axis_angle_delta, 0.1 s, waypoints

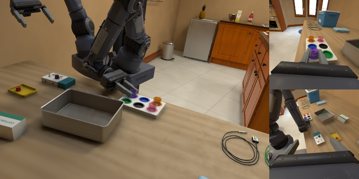R 444 -49 1051, -1 83 -56, 99 -6 -11, 110. L 346 391 852, 0 97 -26, 100 0 0, 29. Camera 955 786 1202, -77 -48 -42, -57 81 11

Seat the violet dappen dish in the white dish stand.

right position: 0.0 0.0 0.0
left position: 0.0 0.0 0.0; rotation: -1.00 0.07 -0.02 0.3; gripper: 4.0
